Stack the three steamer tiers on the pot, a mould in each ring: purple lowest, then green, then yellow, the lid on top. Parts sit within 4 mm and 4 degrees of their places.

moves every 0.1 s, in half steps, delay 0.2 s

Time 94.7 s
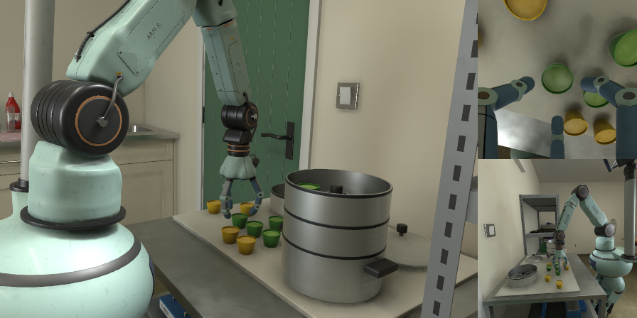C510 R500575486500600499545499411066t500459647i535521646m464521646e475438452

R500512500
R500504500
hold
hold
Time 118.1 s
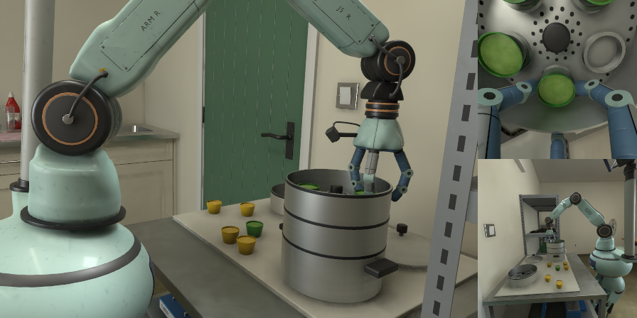C510 R566542424500600500552500585055t500465647i526517648m464521647e492435415

R500474500500498500500t500494500i510504499m498501500
R496456505t500497500i506503499m502499500
R490442511500496500500i502500499m504498500
R477442524500492500500m504498500
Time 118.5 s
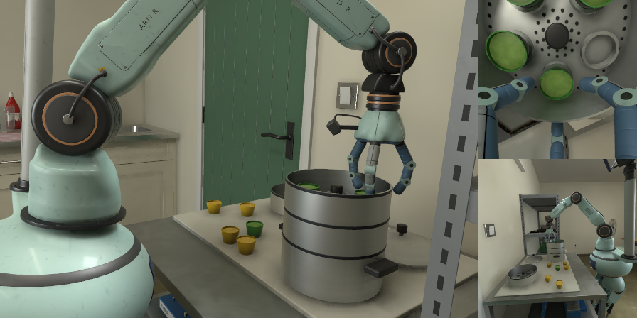C510 R566535424500600500551500586070t500459647i536521647m461523647e489433415

R461452539501486502500i500499500
R446470556501480502500
R436488570500476500500
R428496577498474501500
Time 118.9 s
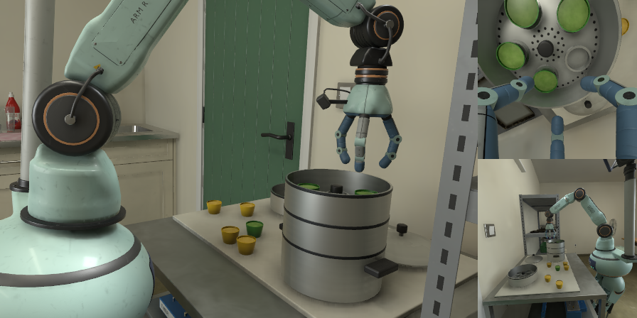C510 R558525432500600500542500591067t500459647i536520647m464521647e480427417

R427500578500474500500
R429504574501474502500
R432512572501474502500
R440530565501478502500
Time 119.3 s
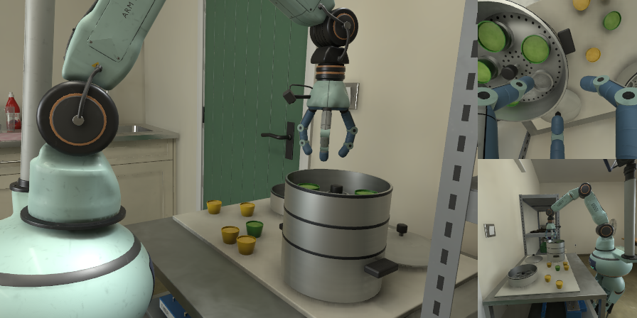C510 R542525449501600500524500597067t500459647i536520647m464521647e470423421

R446550556501482502500
R455570548501484502500
R461584542501484502500
R463590538500486500500
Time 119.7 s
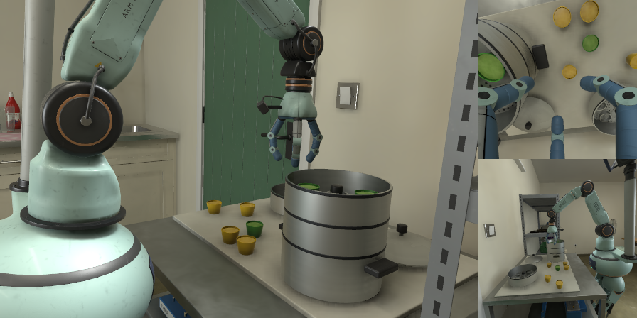C510 R530536462500600499508501600067t500459647i536520647m464521647e469424426

R463590538502488499500
R463592538503486501500
R464590537501486502500
R467580533500488500500
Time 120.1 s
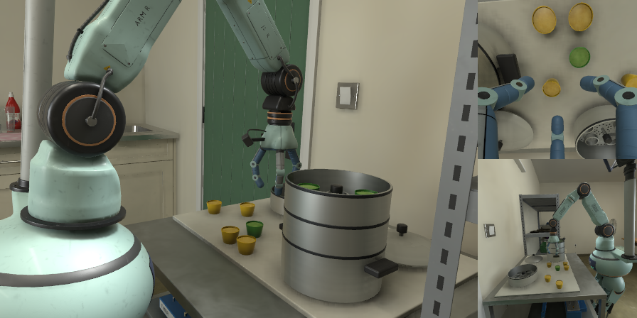C510 R522556470500600500498500600067t500459647i536520647m464521647e475430435

R471568528502490499500
R480548520502494499500
R489530512500496500500
R494514506
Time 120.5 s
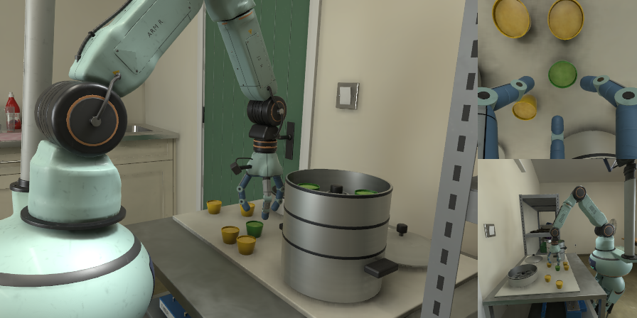C510 R516571477500600500490500600067t500459647i536520647m464521647e480437444

R498504501
hold
hold
R502516499
R502530499
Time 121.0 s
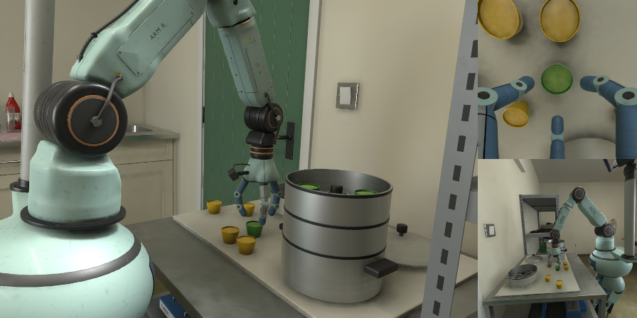C510 R515573478500600500489500599067t500459647i536520647m464521647e480438445

R502532499
R500524500
R500514500
hold
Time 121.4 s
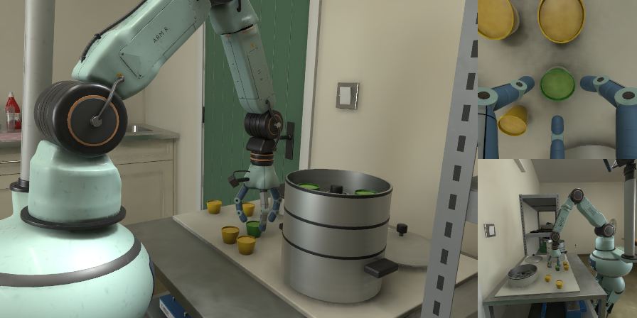C510 R515579477500600499489501599067t500459647i536520647m464521647e483442448

hold
hold
Rt500507500i497499501
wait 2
Ri497498501
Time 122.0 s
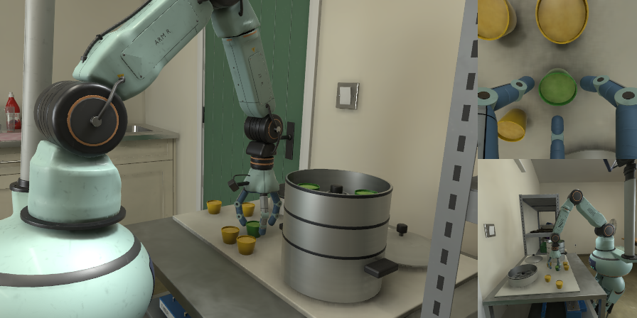C510 R515580477500600500489500599064t500462647i535520647m464521647e484442448

Ri496498500
Ri496498500
Ri496497500
Ri496497500
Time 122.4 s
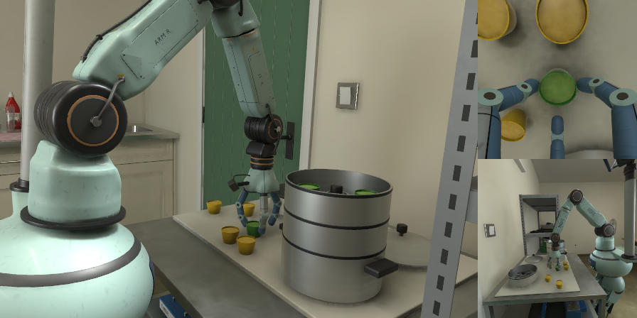C510 R515580477500600500489500599058t500465647i531518648m464521647e484442448

Ri496497500
Ri495497499
Rt500502499i495497499
Ri495497499
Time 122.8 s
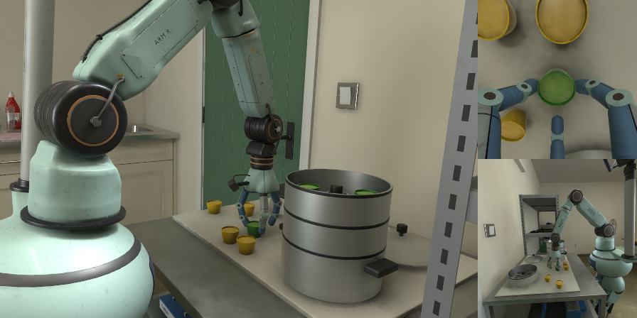C510 R515580477500600500489500599056t500465647i527516648m464521647e484442448

Rt500504498
R504490495500498500500t500505498
R509476492500496500500
R516454485500492500500t500505499
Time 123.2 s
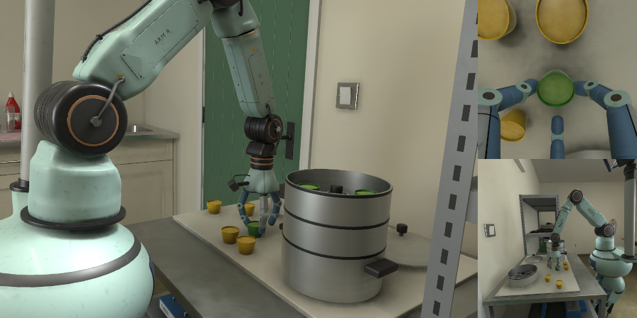C510 R516579477500600500489500599054t500466646i525516648m464521647e483441447

R524438478500488500500
R530422473500486500500
R534412468500486500500
R538406466500484500500
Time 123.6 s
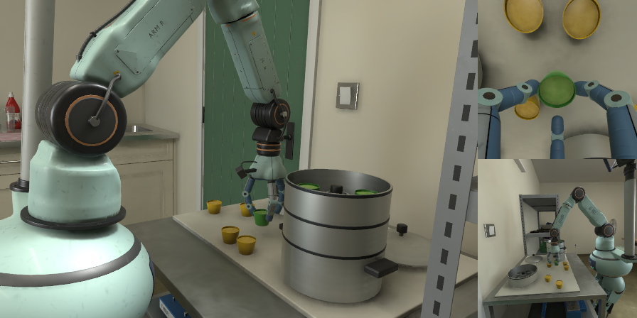C510 R521566473500600500481500598053t500467646i525517648m464521647e479434440

R538404466500484500500
R538406466498484501500
R539406465498482501500
R539410465500482500500
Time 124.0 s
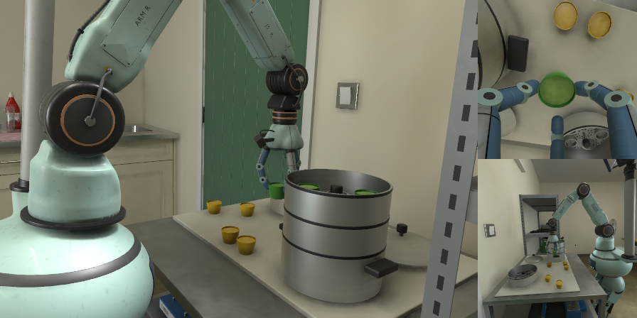C510 R529545465500600500469500595053t500467646i525517648m464521647e472426429

R541412464500482500500
R545426459498480501500
R552446452498478501500
R558478446500474500500
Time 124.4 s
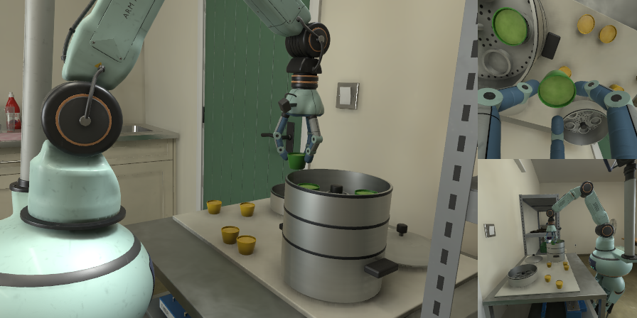C510 R538526456500600500455500589053t500467646i525517648m464521647e469423423

R560508445499472498500
R551532453499478498500
R538542463500482500500
R524538478500488500500
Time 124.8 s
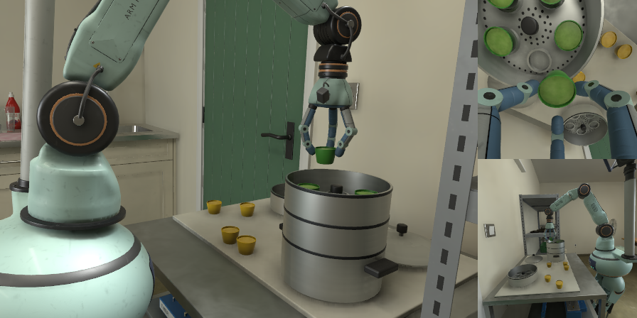C510 R550526445500600500439500579053t500467646i525517648m464521647e476426421

R514528489499494498500
R505514497
hold
hold
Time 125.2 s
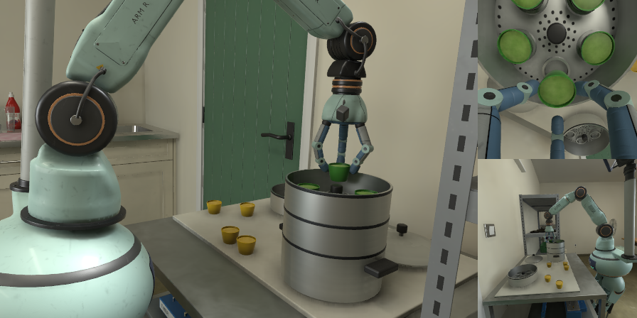C510 R554532442500600500434500575053t500467646i525517648m464521647e480428421

R500498500
R500502500
R501516497
R502532496
R501538497
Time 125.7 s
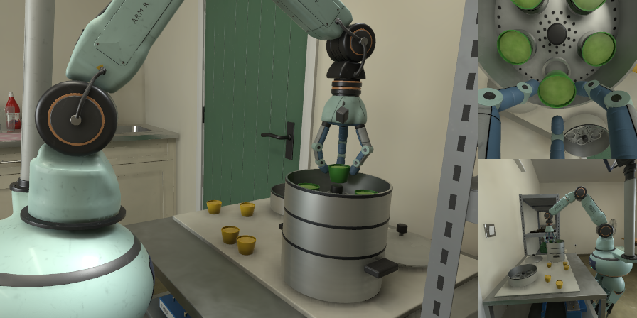C510 R554533441500600500434500576053t500467646i525517648m464521647e481429421

R499536498
R499526498
R500516500
R500508500
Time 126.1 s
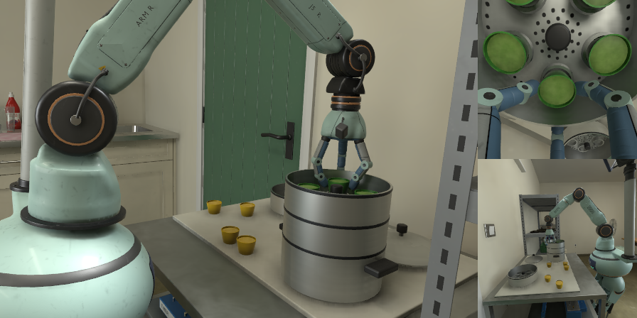C510 R554541441500600500435500576053t500467646i525517648m464521647e484431421

R500504500
hold
hold
R500500500t500499500i499498499
R500498500t500501500i500500501
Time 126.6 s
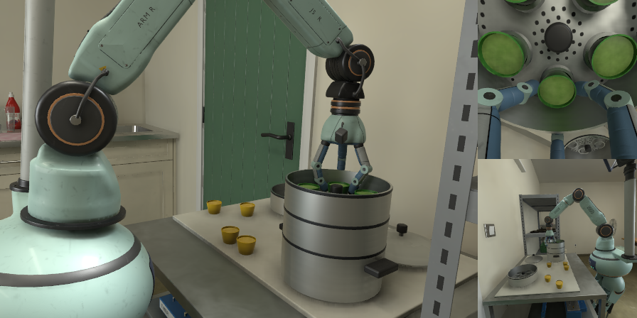C510 R554542441500600500435500576053t500467646i525517648m464521647e484431422

R500496500t500498500i502501500m498501500
R500492500t500497500i504502500m496502500
R499484503t500493500i510505499m495503500
R500474507t500494500i511504498m499501500
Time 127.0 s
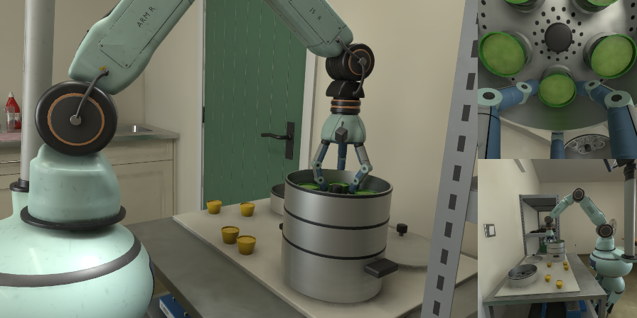C510 R554541441500600500435500576057t500465646i527518648m463521647e484431421

R501458521i507502499m503498500
R501444535i503500499
R498448556
R499468572
